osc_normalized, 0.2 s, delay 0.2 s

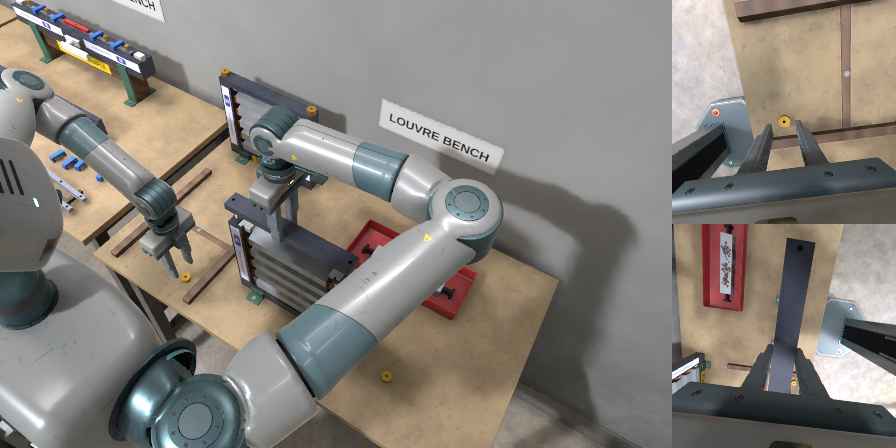R 489 -34 1087, 0 -1 -100, -100 1 0, 39. L 398 244 824, -1 -1 -100, 100 1 -1, 42. Base. Camera 0 -437 1902, 54 31 -79, 53 -84 3

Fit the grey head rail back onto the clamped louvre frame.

[0.000, 0.000, 0.000, 0.000, 0.000, 0.000, 0.55, 0.004, 0.000, -0.004, 0.006, 0.000, 0.000, 0.35, 0.000, 0.000, 0.000]
